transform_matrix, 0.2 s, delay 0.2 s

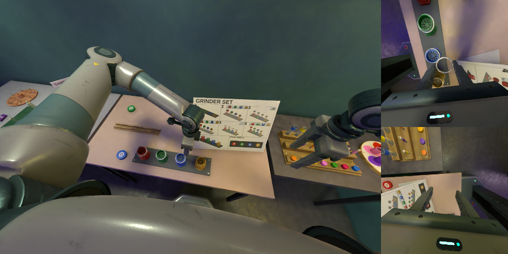R 383 -352 1051, 0 0 -100, -98 21 0, 74. L 407 77 911, 0 9 -100, 100 -1 0, 55. Base. Head 10 55. Camera 126 11 1516, 56 10 -82, 17 -98 0
right matrix: -0.211 -0.977 -0.003 0.383 -0.977 0.211 0.000 -0.352 0.000 0.003 -1.000 1.051; gripper: 0.074
left matrix: 0.007 1.000 0.002 0.407 0.996 -0.007 0.086 0.077 0.086 0.002 -0.996 0.911; gripper: 0.055
base: 0.000 0.000 0.000
head: 0.175 0.959

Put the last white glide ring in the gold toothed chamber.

right matrix: -0.211 -0.977 -0.002 0.383 -0.977 0.211 -0.001 -0.352 0.001 0.002 -1.000 1.052
left matrix: 0.007 1.000 -0.004 0.369 0.991 -0.007 0.137 0.001 0.137 -0.005 -0.991 0.896; gripper: 0.050
